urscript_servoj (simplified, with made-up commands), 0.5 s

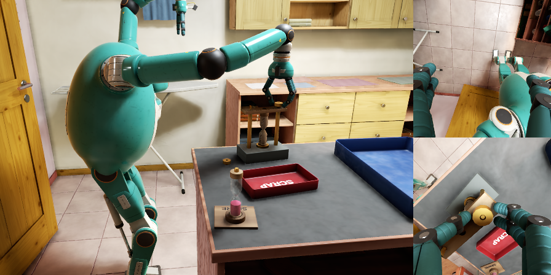R joints 94 57 -59 65 90 -105 66, 576 -296 1071, 0 0 -100, 79 -62 0, 32, tips 0 -25 145, 12 24 146, -12 24 146. L joints 17 138 25 96 -36 107 -62, 289 331 1297, 0 0 -100, 0 -100 0, 126, tips 0 75 145, 12 -74 147, -12 -74 147. Torso joints 476. Base. Camera 127 -1403 1355, 15 93 -34, 99 -16 -1
right: servoj([1.6390, 1.0021, -1.0288, 1.1334, 1.5635, -1.8291, 1.1606])
right: rq_move(190)
right: set_thumb([0.000, -0.025, 0.145])
right: set_index([0.012, 0.024, 0.146])
right: set_middle([-0.012, 0.024, 0.146])
left: servoj([0.2938, 2.4144, 0.4326, 1.6765, -0.6248, 1.8674, -1.0755])
left: rq_move(0)
left: set_thumb([0.000, 0.075, 0.145])
left: set_index([0.012, -0.074, 0.147])
left: set_middle([-0.012, -0.074, 0.147])
set_torso([0.476])
set_base([0.000, 0.000, 0.0000])

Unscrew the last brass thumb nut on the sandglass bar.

right: servoj([1.6404, 0.9925, -1.0332, 1.1210, 1.5571, -1.8274, 2.3079])
right: set_middle([-0.012, 0.025, 0.146])
left: servoj([0.2910, 2.4148, 0.4322, 1.6774, -0.6247, 1.8656, -1.0761])
